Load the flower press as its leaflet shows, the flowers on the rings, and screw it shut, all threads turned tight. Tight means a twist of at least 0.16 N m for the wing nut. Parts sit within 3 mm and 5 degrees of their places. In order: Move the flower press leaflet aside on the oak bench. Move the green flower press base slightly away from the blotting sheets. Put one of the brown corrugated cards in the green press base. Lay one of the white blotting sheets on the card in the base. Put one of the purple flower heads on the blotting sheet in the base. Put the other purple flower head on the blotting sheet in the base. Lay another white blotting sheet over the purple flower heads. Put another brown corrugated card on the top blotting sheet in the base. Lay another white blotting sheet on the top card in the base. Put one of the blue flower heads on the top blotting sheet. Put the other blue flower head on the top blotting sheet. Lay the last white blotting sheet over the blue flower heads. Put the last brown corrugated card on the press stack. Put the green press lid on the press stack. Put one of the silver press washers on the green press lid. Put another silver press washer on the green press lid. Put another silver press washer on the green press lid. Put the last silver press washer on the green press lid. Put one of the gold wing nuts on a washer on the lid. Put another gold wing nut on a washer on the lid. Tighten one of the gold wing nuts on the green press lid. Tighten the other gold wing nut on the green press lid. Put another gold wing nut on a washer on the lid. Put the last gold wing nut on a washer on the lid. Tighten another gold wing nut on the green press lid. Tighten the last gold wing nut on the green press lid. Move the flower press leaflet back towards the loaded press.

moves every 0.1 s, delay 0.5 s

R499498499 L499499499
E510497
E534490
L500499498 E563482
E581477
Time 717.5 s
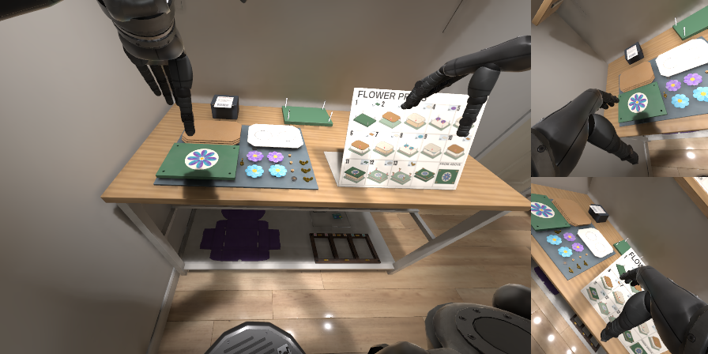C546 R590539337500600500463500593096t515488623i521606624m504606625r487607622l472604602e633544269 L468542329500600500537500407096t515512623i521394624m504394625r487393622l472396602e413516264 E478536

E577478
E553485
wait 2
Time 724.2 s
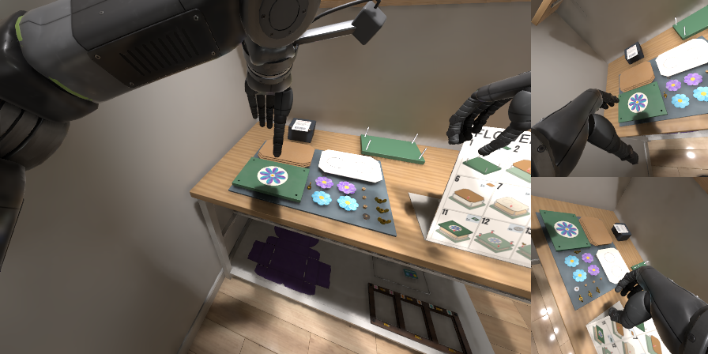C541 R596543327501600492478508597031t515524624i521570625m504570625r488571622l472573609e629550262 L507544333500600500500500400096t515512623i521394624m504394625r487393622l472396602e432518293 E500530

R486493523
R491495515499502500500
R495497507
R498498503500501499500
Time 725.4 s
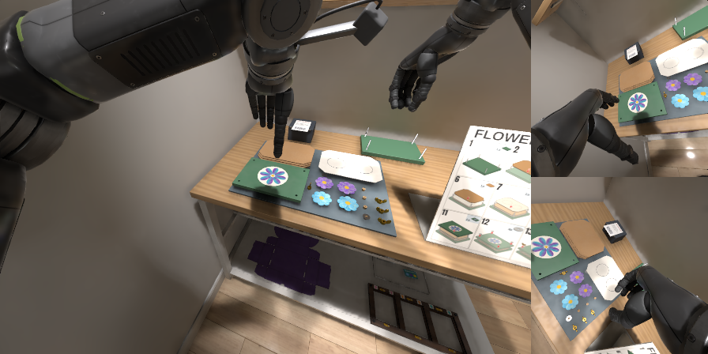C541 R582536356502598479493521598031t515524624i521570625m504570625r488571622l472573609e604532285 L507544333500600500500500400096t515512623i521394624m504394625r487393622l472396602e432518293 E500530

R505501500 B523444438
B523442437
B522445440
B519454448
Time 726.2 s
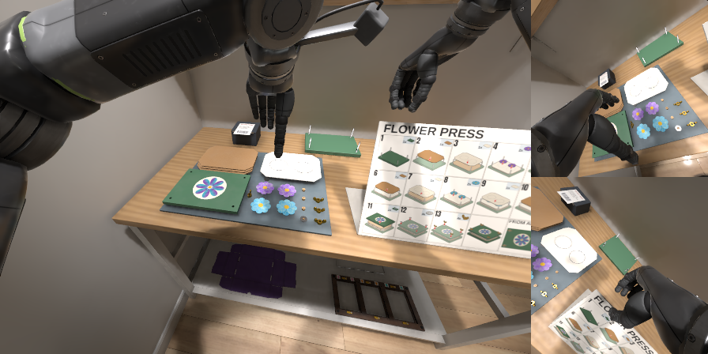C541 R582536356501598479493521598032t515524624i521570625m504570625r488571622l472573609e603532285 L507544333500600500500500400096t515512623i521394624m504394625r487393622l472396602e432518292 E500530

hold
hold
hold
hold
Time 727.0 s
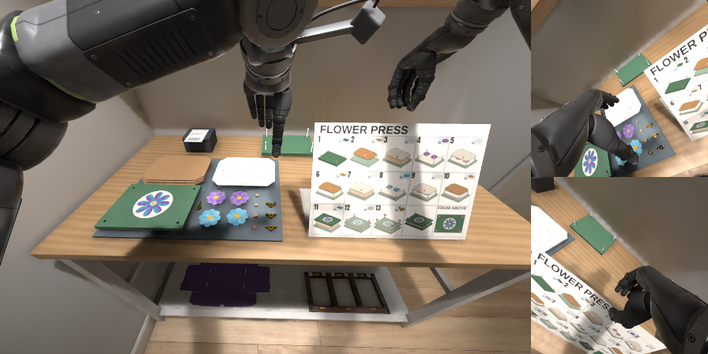C541 R581535356502598480493521598032t515524624i521570625m504570625r488571622l472573609e604532286 L507544333500600500500500400096t515512623i521394624m504394625r487393622l472396602e433518293 E500530

hold
hold
hold
hold
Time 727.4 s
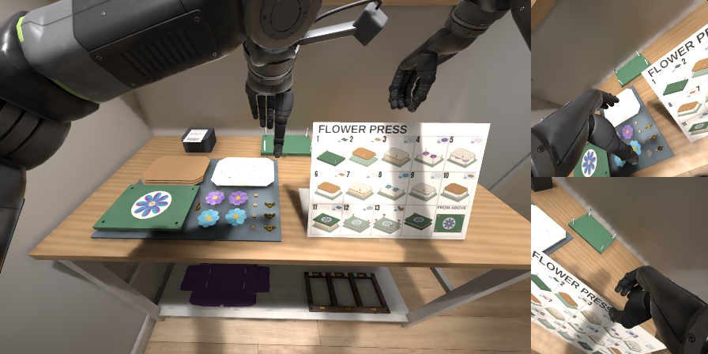C541 R581536356501598479493521598032t515524624i521570625m504570625r488571622l472573609e603532285 L507544333500600500500500400096t515512623i521394624m504394625r487393622l472396602e432518293 E500530

hold
hold
R498504497
R498511495
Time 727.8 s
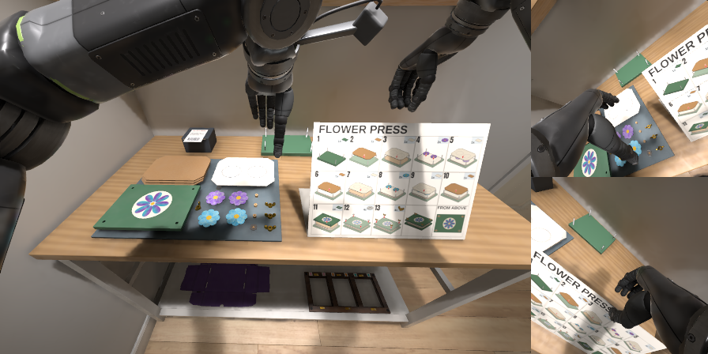C541 R582536356502598479493521598032t515524624i521570625m504570625r488571622l472573609e604532285 L507544333500600500500500400096t515512623i521394624m504394625r487393622l472396602e432518293 E500530

R499517494500499500500
R499518494
R499518494
R499517494
R499515495
R499513496
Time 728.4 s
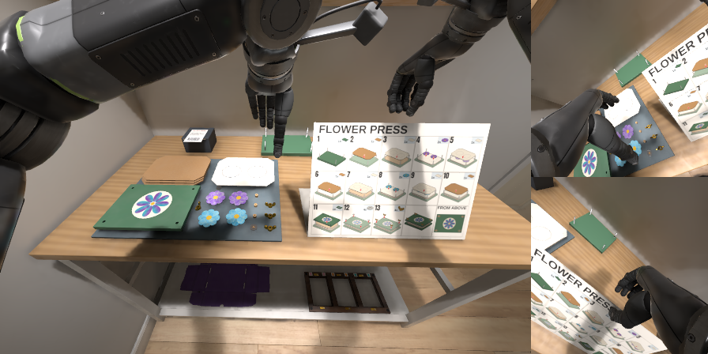C541 R581539355502598479493521598032t515524624i521570625m504570625r488571622l472573609e605533285 L507544333500600500500500400096t515512623i521394624m504394625r487393622l472396602e432518293 E500530

R498507497
hold
hold
R499498499t500502500i500498500m500498500r500497500l500497500
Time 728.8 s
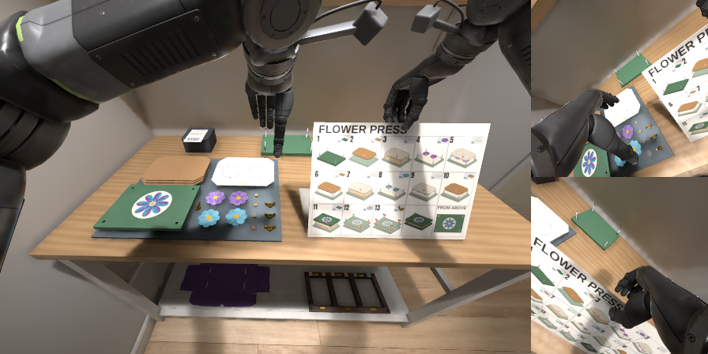C541 R581547353502598479492521598032t515524624i521570625m504570625r488571622l472573609e610539283 L507544333500600500500500400096t515512623i521394624m504394625r487393622l472396602e432518293 E500530

Rt500504500i500496500m500495500r500495500l500495500
Ri500496500r500495500l500495500
Rt500503500i500496500m500495500r500495500l500495500
Rt500503500i500496500m500495500r500495500l500495500
Rt500503500i500496500m500495500r500495500l500495500
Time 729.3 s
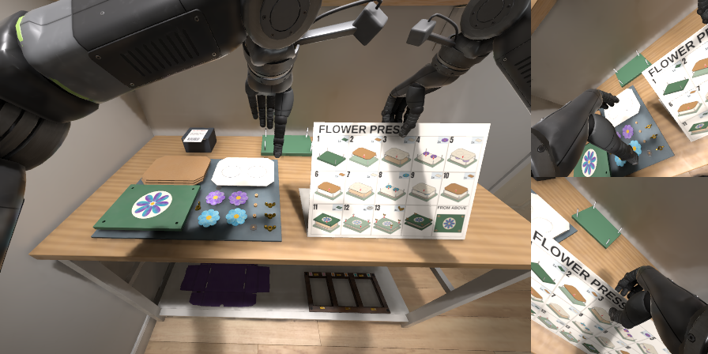C541 R581550353502598479492521598032t515524624i521570625m504570625r488571622l472573609e611542282 L507544333500600500500500400096t515512623i521394624m504394625r487393622l472396602e432518293 E500530

Rt500503500i500496500m500495500r500495500l500494500
Rt500503500i500496500m500495500r500495500l500494500
Rt500504500i500495500m500495500r500495500l500494500
Rt500504500i500495500m500495500r500494500l501494500
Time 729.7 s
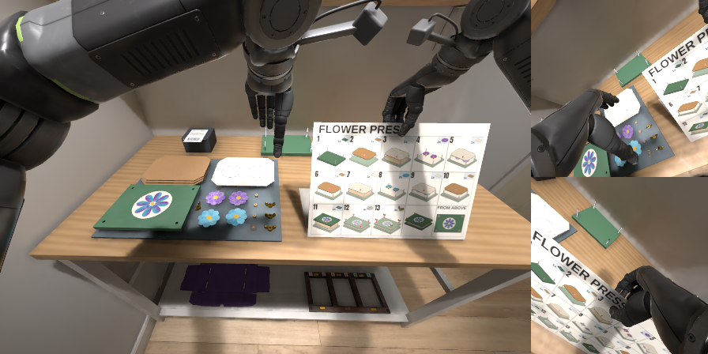C541 R581550353502598479492521597023t515528624i521566625m504565625r488565622l472567609e611542282 L507544333500600500500500400096t515512623i521394624m504394625r487393622l472396602e432518293 E500530

Rt500504500i500495500m500495500r500494500l501495500
Rt500504500i500495500m500495500
Rt500504500i500495500
Rt500501500i500499500m500500499r500498500l500498500
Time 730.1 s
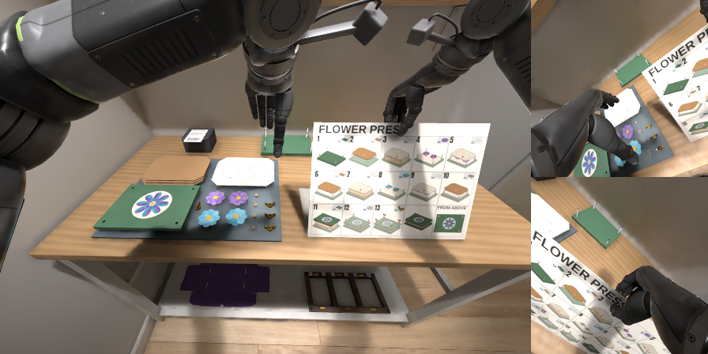C541 R581549353502598479492521597013t515531624i521561625m504559625r488558622l472560609e611542282 L507544333500600500500500400096t515512623i521394624m504394625r487393622l472396602e432518293 E500530

Rt501510496i500495497m500498498r500497500l500496500
Rt502521491i499490495m500495497
R499498498t503527488i499487494m501493497r501495498l501498499
R499495493r501494497l502497499
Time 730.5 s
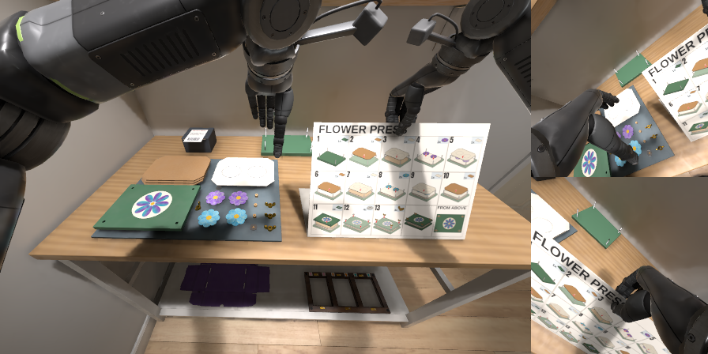C541 R581549353502598479492521597003t515536624i521554626m504552625r488551622l473554609e611542282 L507544333500600500500500400096t515512623i521394624m504394625r487393622l472396602e432518293 E500530

R499492487
R499490481m500493497l501497499
R499489479t502525489
R499487477i498487494e509492489
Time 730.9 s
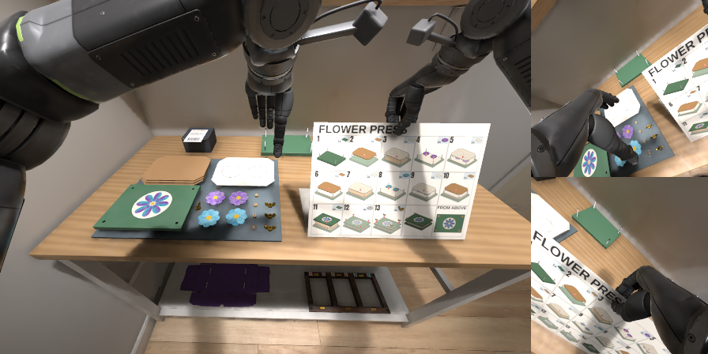C541 R581550353502598479492521597000t516538624i521552625m504551624r487550623l472552610e611542282 L507544333500600500500500400096t515512623i521394624m504394625r487393622l472396602e432518293 E500530

R498487477e510487486
R499486477e511486485
R499486478e508487485
R500479483500501500500e504481487
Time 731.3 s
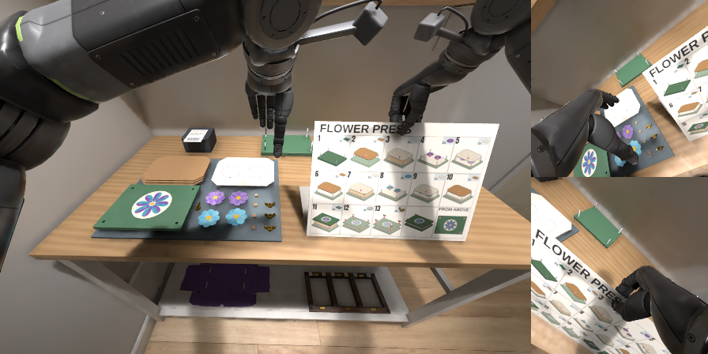C541 R581548349502598479492521597000t516539624i522552625m505550625r487549622l473551610e613542281 L507544333500600500500500400096t515512623i521394624m504394625r487393622l472396602e432518293 E500530

R502473489499502500500e498478492
R510476492500506500500e499481492
R518487493499510500500e504489488
R524495493500513500500
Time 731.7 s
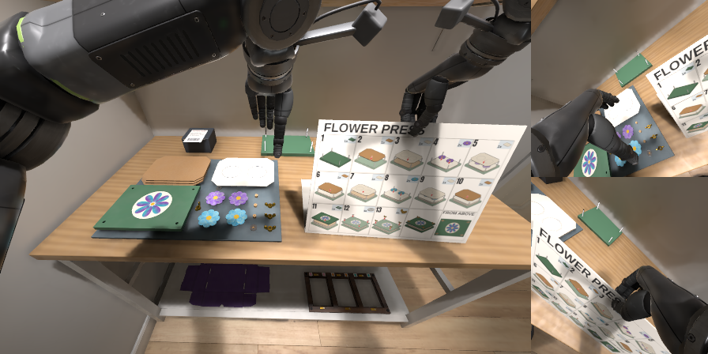C541 R581544341502598480492521598000t516539624i522552625m505550625r487548622l473549609e617538275 L507544333500600500500500400096t515512623i521394624m504394625r487393622l472396602e432518293 E500530

R524497493500514500500
R524499493500514499500
R523498493500513499500
R524498493500513500500e507499488
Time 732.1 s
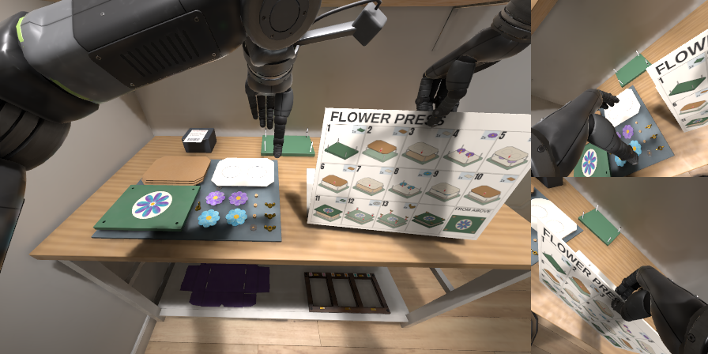C541 R583536336501598479495521598000t516539624i522552625m505550625r488547621l473549609e618531271 L507544333500600500500500400096t515512623i521394624m504394625r487393622l472396602e432518293 E500530

R524498493500514500500e507496486
R524498493500514500500e506497488
R523497493500513499500e505499490
R524498493500513499500
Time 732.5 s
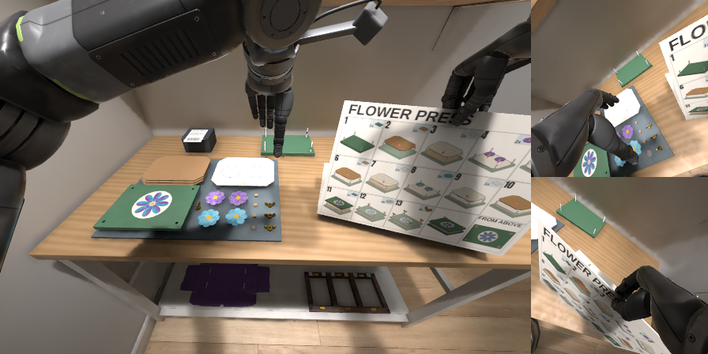C541 R592535333497598479513521597000t517539624i522552625m505550625r488547621l473549609e621530266 L507544333500600500500500400096t515512623i521394624m504394625r487393622l472396602e432518293 E500530

R524498494500513499500
R524498493500514500500t500525488m500495497r501498499
R524498493500514500500
R524498493500514500500
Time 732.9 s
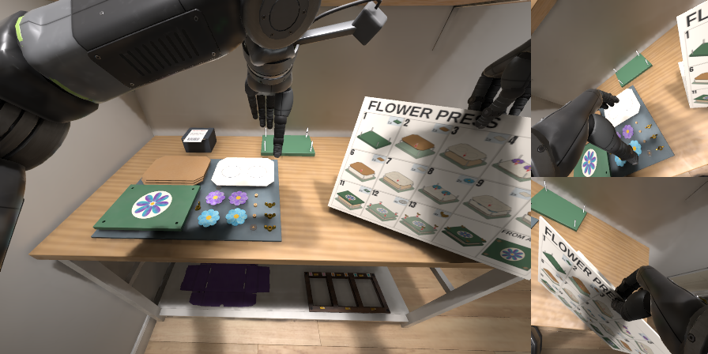C541 R601535331493598480529521593000t517539624i522552625m505549625r488547621l473549609e624530261 L507544333500600500500500400096t515512623i521394624m504394625r487393622l472396602e432518293 E500530

R523498493500513499500
R523498493500513499500
R523498493500513500500
R524498492499513500500
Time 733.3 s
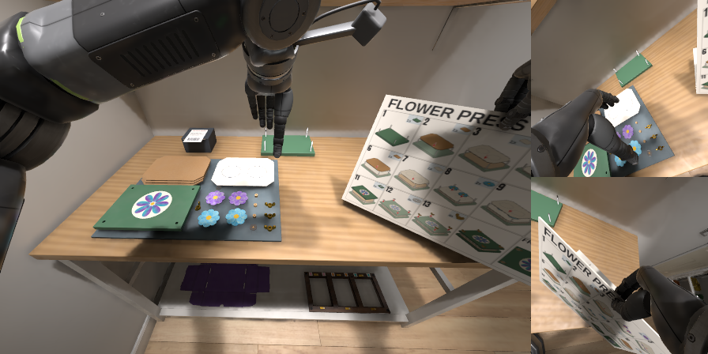C541 R612535329490598482547521586000t516539624i521552625m504549625r488547621l473549609e626531258 L507544333500600500500500400096t515512623i521394624m504394625r487393622l472396602e432518293 E500530

R523498492500513500500e502497494
R523497493500514499500e501495493
R523497493500514499500e501496492
R523498493500513499500e500495497
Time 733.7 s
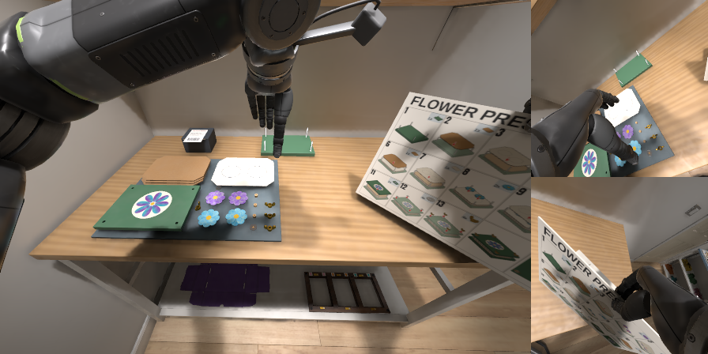C541 R622535327487598484562521576000t516539624i521552625m504550624r488547621l473549609e627532256 L507544333500600500500500400096t515512623i521394624m504394625r487393622l472396602e432518293 E500530

R523498493500512500500e500497496
R518498494500510500500e500498498
R512497496500508500500e499497499
R505498497
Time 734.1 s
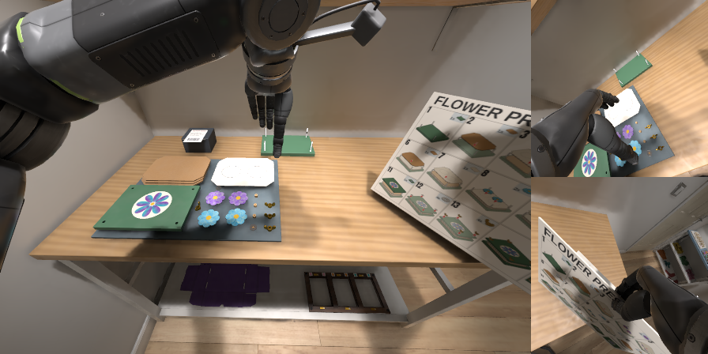C541 R631536324484598487575521563000t516539624i521552625m504550624r488547621l473549609e628531254 L507544333500600500500500400096t515512623i521394624m504394625r487393622l472396602e431518293 E500530

Rr500499499
R499497499
hold
hold
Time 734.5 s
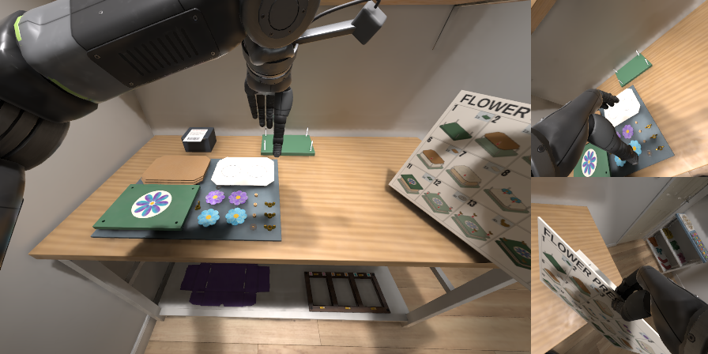C541 R640535322481598489584521549000t516539624i521552625m504550624r488547621l473549609e628530252 L507544333500600500500500400096t515512623i521394624m504394625r487393622l472396602e431518293 E500530

hold
B502497502
B508487510
B517474520
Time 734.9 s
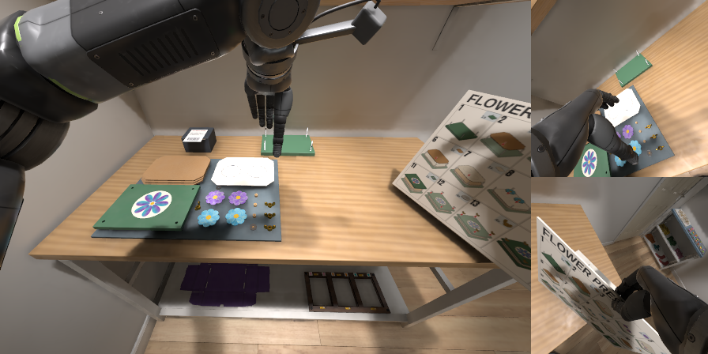C541 R642535322481598490586521546000t516539624i521552625m504550624r488548621l473549609e628529252 L507544333500600500500500400096t515512623i521394624m504394625r487393622l472396602e431518293 E500530

B526462529
B532454534
B533451536
B530455533
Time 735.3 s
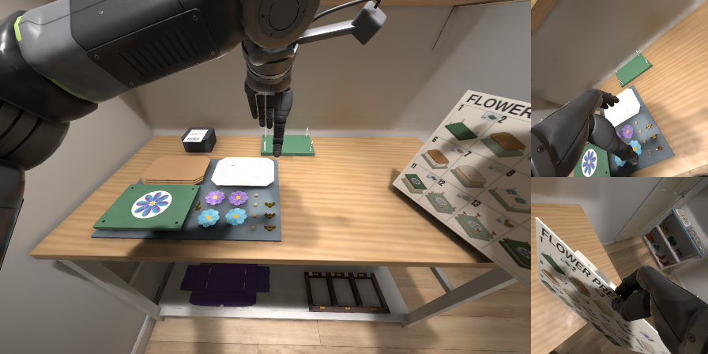C541 R642535322481598490586521546000t516539624i521552625m504550624r488548621l473549609e629529252 L507544333500600500500500400096t515512623i521394624m504394625r487393622l472396602e432518293 E500530

B525463528
B517475519
hold
hold
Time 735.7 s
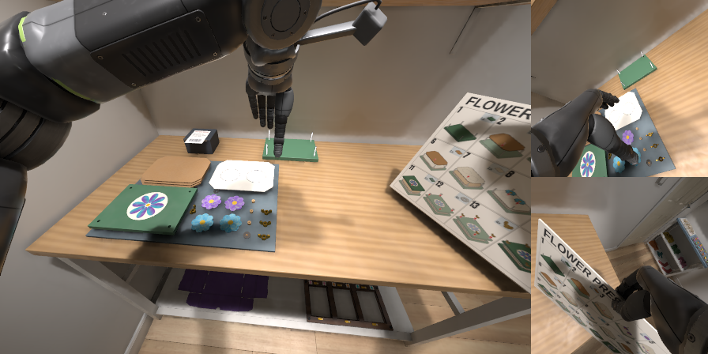C540 R643535322482598490586521546000t516539623i522552625m504550624r488548621l473549609e629529253 L507544334500600500500500400096t515512623i521394624m504394625r487393622l472396602e433518294 E500530

hold
hold
hold
hold
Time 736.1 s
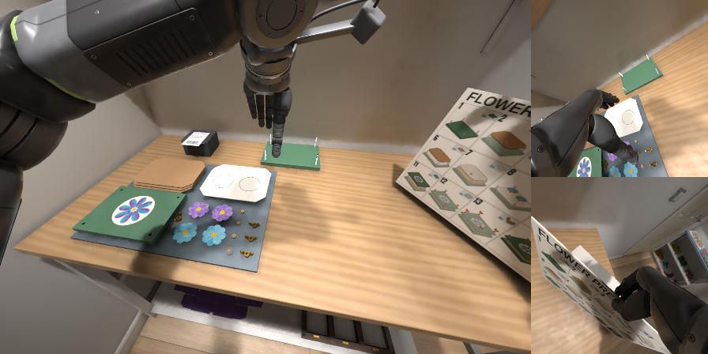C541 R641536322481598490586521546000t516539624i521552625m504550624r488548621l473549609e627529251 L506544333500600500500500400096t515512623i521394624m504394625r487393622l472396602e429518292 E500530

hold
hold
hold
hold
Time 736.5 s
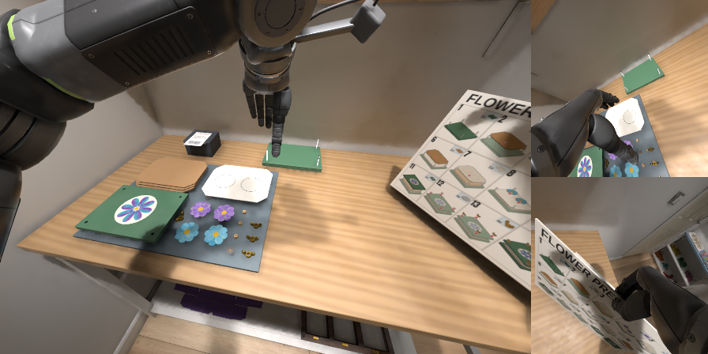C540 R642534322482598490586521546000t516539623i521552625m504550624r488548621l473549609e629529252 L507543333500600500500500400096t515512623i521394624m504394625r487393622l472396602e432518294 E500530

hold
Rt499524489i498486494
hold
hold
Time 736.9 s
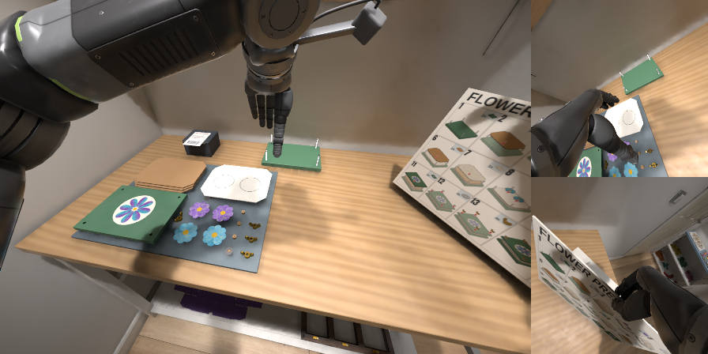C541 R642535322481598490586521546000t516539623i521552625m504550625r488548621l473549609e628529252 L507544333500600500500500400096t515512623i521394624m504394625r487393622l472396602e431518293 E500530

hold
hold
R499504498
R500510498
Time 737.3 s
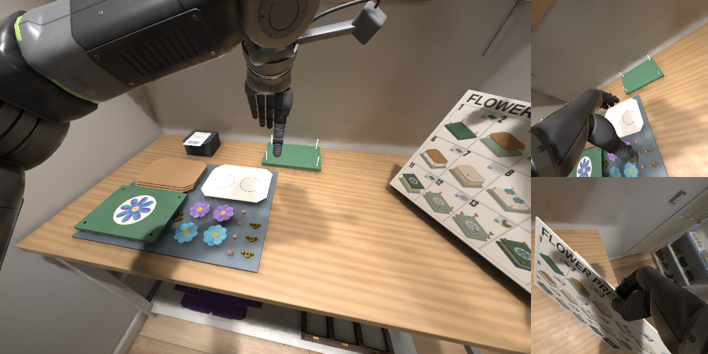C541 R642535322481598490586521546000t516539623i521552625m504550625r488548621l473549609e628529252 L507544333500600500500500400096t515512623i521394624m504394625r487393622l472396602e431518293 E500530

R501515498
R501513499
R505511501
R509509504
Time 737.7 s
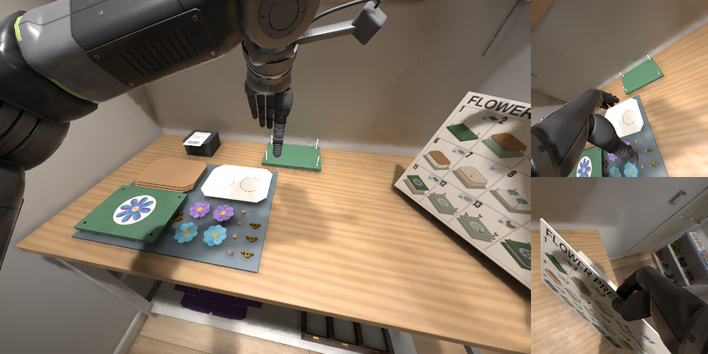C541 R642535322481598490586521546000t515539623i519553625m504550625r488548621l473549609e628529252 L507544333500600500500500400096t515512623i521394624m504394625r487393622l472396602e431518293 E500530

R515507506
R517507506
R518508507
R517509507
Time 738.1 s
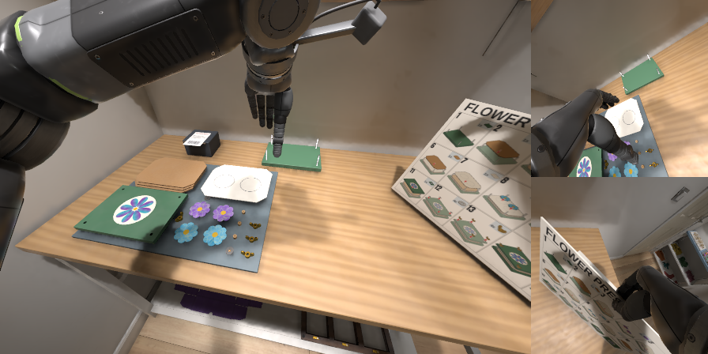C541 R643541322481598490586521546000t515539623i519553625m504550625r488548621l473549609e630533250 L507544333500600500500500400096t515512623i521394624m504394625r487393622l472396602e431518293 E500530

R516509507
R515508507
R513507506500500499500
R510506504t500518493i501488495m500495498r500498499
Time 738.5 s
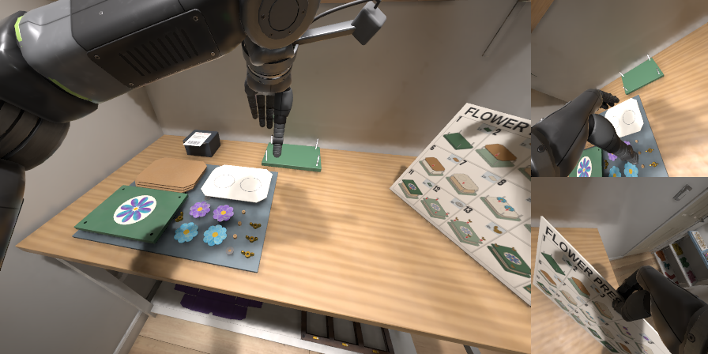C541 R648544324481598490586521546000t515539623i519552625m504550625r488548621l473549609e630534251 L507544333500600500500500400096t515512623i521394624m504394625r487393622l472396602e432518294 E500530

R506503501t500506498i501496498m500498499r500499500
Rt500499500i499500500m500501500r501500500l501500500
Rt500499500i499502500r500501500l500501500
Rt500499500i499502500m500502500r500502500l499502500
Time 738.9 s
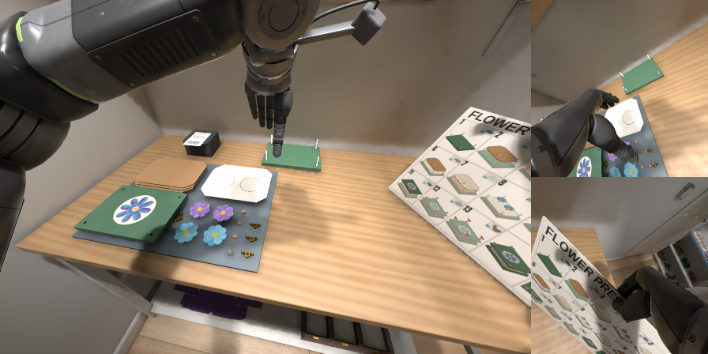C541 R655548327481598490586522546000t515540623i519553625m504551625r488549621l473549609e630534253 L507544333500600500500500400096t515512623i521394624m504394625r487393622l472396602e431518293 E500530

Rt500499500i500503500m500503500r500503500l500503500
Rt500496499i500506500m500508500r500508500l500508500
R499499499t500489499i501511500m500514500r500513500l499517500
Rt499487500i501510500l499514500
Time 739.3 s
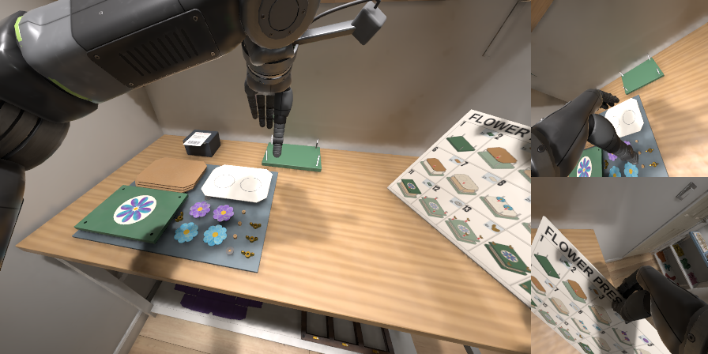C541 R658549329481598490586521547000t515538624i520553625m504551625r488549622l473550609e629534255 L507544333500600500500500400096t515512623i521394624m504394625r487393622l472396602e432518293 E500530

Rt500493500i501507500r500510500l500510500
Rt500500501i501503500
hold
R499497499
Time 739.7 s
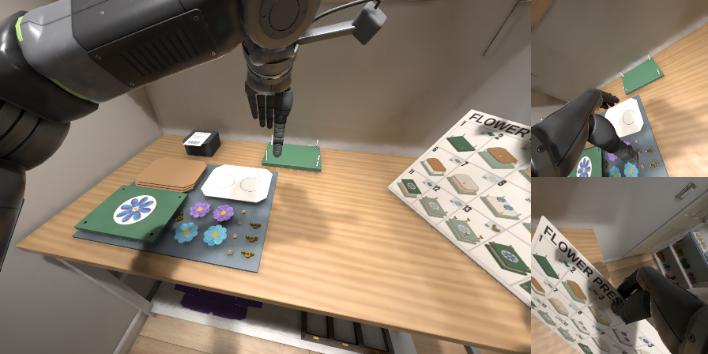C541 R659550329482598490586521546007t515534624i519557625m504555625r488553621l473554609e629534254 L507544333500600500500500400096t515512623i521394624m504394625r487393622l472396602e432518293 E500530

R500491500
R501483500t500501500
R502475501
R502470502e484478514
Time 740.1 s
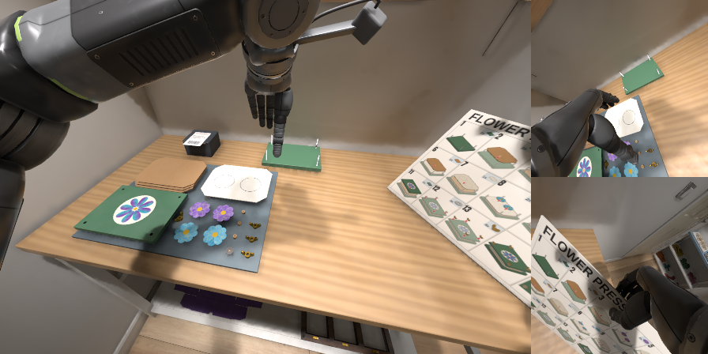C541 R659550329482598490586521546028t515524624i520567625m504567625r488566622l473569609e629534254 L507544333500600500500500400096t515512623i521394624m504394625r487393622l472396602e431518293 E500530

R494470504501497499500
R482473505502493499500
R464484506502488499500
R449492508503484498500
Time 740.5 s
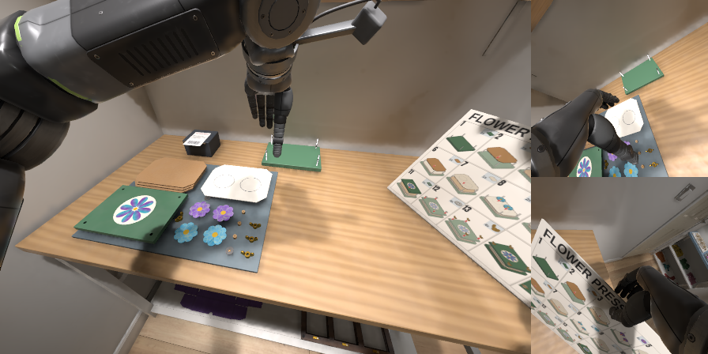C541 R659547329482598490586521546026t515526624i521568625m504567625r488568622l473570609e628533256 L507544333500600500500500400096t515512623i521394624m504394625r487393622l472396602e431518293 E500530

R440498509503482498500
R438499509503482498500e504504496
R438499509503482499500e501501499
R438499509503482499500e499500502
